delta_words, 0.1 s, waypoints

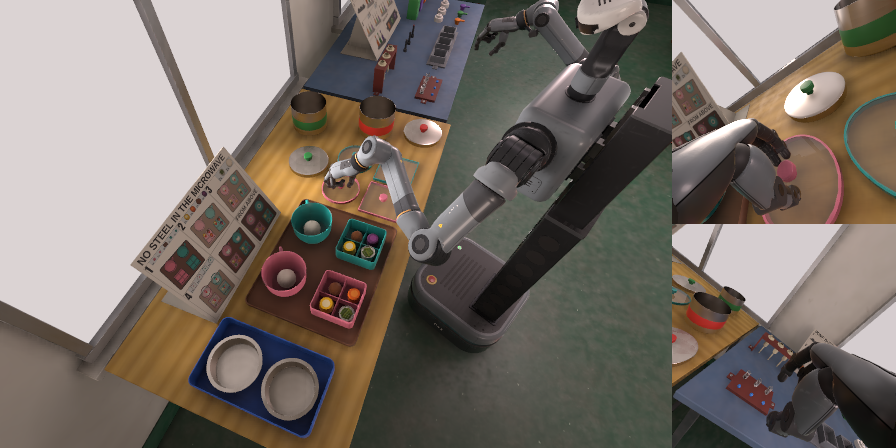R 566 790 1338, -23 97 10, -89 -25 37, 26, tips 17 17 123, 26 76 125, 6 43 74, -13 41 66. L 10 994 838, -1 100 0, 100 1 -10, 38, tips 17 -20 124, 26 -74 124, 6 -74 125, -13 -40 67. Base. Camera 1026, -1 83 56, 100 1 0

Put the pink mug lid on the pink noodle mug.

R up 1 near 1 close 1t500500500i500500500m500500500r500500500 L up 1 tipaway 0 close 8t500495500i500504500m500505500r500501500 B500500500
